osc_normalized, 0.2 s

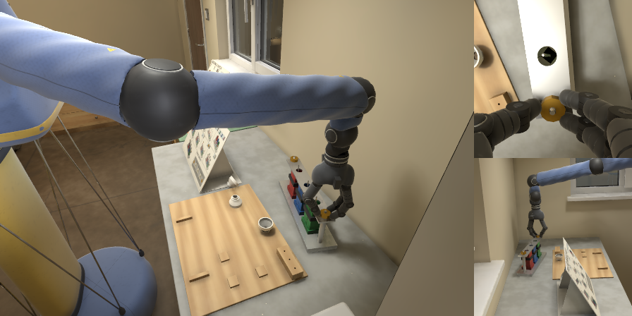R 892 -552 896, -1 -1 -100, 92 -40 0, 21, tips 0 -25 176, 15 17 178, -15 19 177. Base. Camera 462 -1011 1471, 27 79 -54, 94 -34 -4

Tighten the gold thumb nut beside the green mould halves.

[0.000, 0.000, 0.000, 0.001, 0.000, -0.552, 0.92, 0.000, -0.007, 0.002, 0.000, 0.008, 0.005, 0.000, 0.000, 0.000, 0.000, 0.000, 0.000]
